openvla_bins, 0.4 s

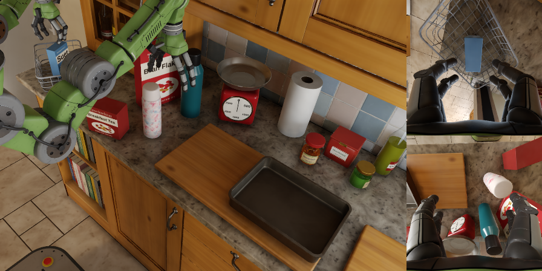R -99 -186 1081, -8 73 68, -76 -48 43, 126, tips 18 -74 147, 18 74 147, -18 74 147, -18 -74 147. L -606 -396 1405, -7 72 69, 95 27 -18, 63, tips 18 40 146, 18 -39 146, -18 -39 146, -18 39 146. Camera 903, 7 -72 -69

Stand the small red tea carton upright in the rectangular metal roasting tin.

128 128 128 128 128 128 255 128 128 128 128 128 128 128 128 128 128 128 128 124 127 88 128 128 128 128 128 128 128 128 128 128 128 128 128 128 128 128
